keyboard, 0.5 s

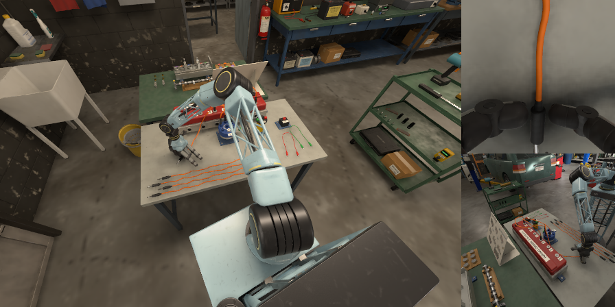R -315 970 682, 7 99 -9, 90 -10 -42, 20, tips 0 -22 157, 30 122 159, 0 21 160, -30 124 157. Base. Camera 974, 0 81 59, 100 0 0

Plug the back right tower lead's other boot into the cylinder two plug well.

> x11 thumb 0 4 -2 index 0 -2 2 middle 0 -9 -3 ring 0 -1 1
